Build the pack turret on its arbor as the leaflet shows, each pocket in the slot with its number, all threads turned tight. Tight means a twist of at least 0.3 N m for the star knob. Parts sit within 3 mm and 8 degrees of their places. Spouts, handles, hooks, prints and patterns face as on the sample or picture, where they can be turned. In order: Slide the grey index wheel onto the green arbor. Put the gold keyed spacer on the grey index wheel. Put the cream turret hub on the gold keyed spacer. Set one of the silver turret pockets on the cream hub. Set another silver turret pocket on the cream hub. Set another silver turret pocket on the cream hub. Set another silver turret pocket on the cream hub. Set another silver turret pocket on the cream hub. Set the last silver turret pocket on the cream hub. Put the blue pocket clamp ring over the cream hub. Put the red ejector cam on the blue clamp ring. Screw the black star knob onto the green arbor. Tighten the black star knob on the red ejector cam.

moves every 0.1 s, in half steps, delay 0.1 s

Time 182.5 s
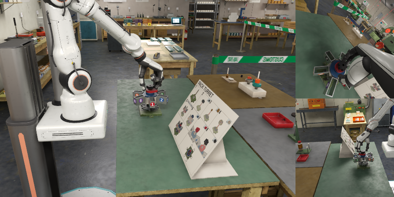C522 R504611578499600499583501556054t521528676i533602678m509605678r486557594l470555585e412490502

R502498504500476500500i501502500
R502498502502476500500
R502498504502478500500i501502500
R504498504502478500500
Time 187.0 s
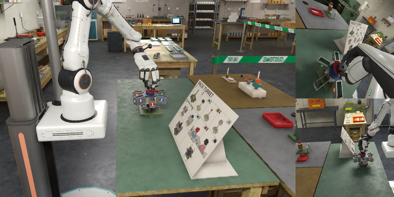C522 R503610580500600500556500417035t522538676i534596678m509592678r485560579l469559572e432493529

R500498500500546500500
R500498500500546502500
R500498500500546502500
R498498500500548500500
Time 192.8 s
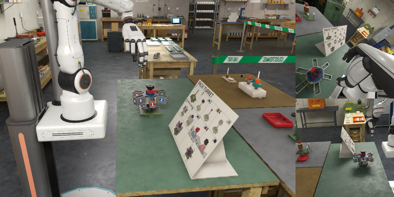C522 R488570566501600499540499409080t521515677i534617678m509617678r486557594l469555584e418489507

hold
hold
hold
hold
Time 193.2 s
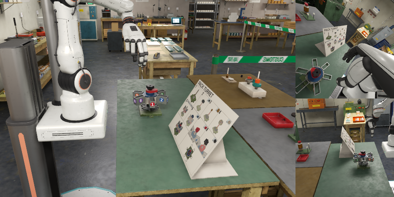C522 R488570566501600499540499409080t521515677i534617678m509617678r486557594l469555584e418489507

done
